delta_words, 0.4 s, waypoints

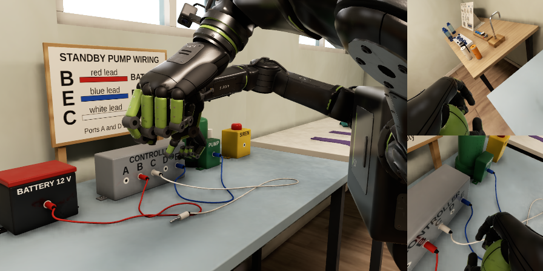R -80 247 906, -44 90 -4, 50 28 82, 12, tips 17 28 107, 17 66 107, 6 44 74, -10 40 66, -21 39 60. L -51 99 436, -9 99 11, 77 0 64, 12, tips 17 -27 106, 18 -66 108, 7 -43 74, -10 -40 66, -21 -39 59. Base. Camera 352, 0 19 98, 100 0 0

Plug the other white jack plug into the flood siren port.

R right 29 up 6 near 56 tipaway 5 ccw 27 tipright 2 close 1t500499500i500500500m500500500r500500500l500500500 L right 0 open 1t500500500i500499500m500499499r500500500l501500500 B500500500
